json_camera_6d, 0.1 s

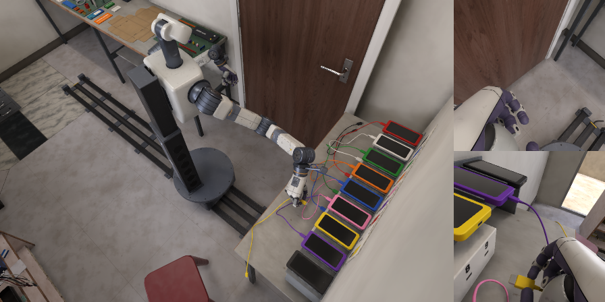R 333 229 1274, 35 71 61, -66 65 -38, 5, tips 18 33 106, 18 59 108, 7 45 65, -10 43 58, -22 42 52. L 16 -394 1762, -6 96 28, -86 9 -51, 14, tips 17 -26 106, 17 -67 108, 7 -43 74, -10 -40 66, -21 -39 60. Base. Camera 2104, -10 -54 -84
{"right": {"position": [0.333, 0.229, 1.274], "rotation": [0.668, 0.265, -0.695, -0.656, 0.650, -0.383], "gripper": 0.005, "thumb": [0.018, 0.033, 0.106], "index": [0.018, 0.059, 0.108], "middle": [0.007, 0.045, 0.065], "ring": [-0.010, 0.043, 0.058], "little": [-0.022, 0.042, 0.052]}, "left": {"position": [0.016, -0.394, 1.762], "rotation": [0.513, 0.270, -0.815, -0.856, 0.091, -0.509], "gripper": 0.014, "thumb": [0.017, -0.026, 0.106], "index": [0.017, -0.067, 0.108], "middle": [0.007, -0.043, 0.074], "ring": [-0.010, -0.040, 0.066], "little": [-0.021, -0.039, 0.060]}, "base": [0.000, 0.000, 0.000]}

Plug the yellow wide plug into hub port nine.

{"right": {"position": [0.351, 0.202, 1.279], "rotation": [0.696, 0.234, -0.679, -0.620, 0.673, -0.403], "gripper": 0.000, "thumb": [0.018, 0.035, 0.105], "index": [0.019, 0.055, 0.106], "middle": [0.007, 0.045, 0.065], "ring": [-0.010, 0.043, 0.058], "little": [-0.022, 0.042, 0.052]}, "left": {"position": [0.016, -0.394, 1.762], "rotation": [0.513, 0.269, -0.815, -0.856, 0.091, -0.509], "gripper": 0.015, "thumb": [0.017, -0.026, 0.107], "index": [0.017, -0.067, 0.108], "middle": [0.007, -0.043, 0.075], "ring": [-0.010, -0.040, 0.066], "little": [-0.021, -0.039, 0.059]}, "base": [0.000, 0.000, 0.000]}
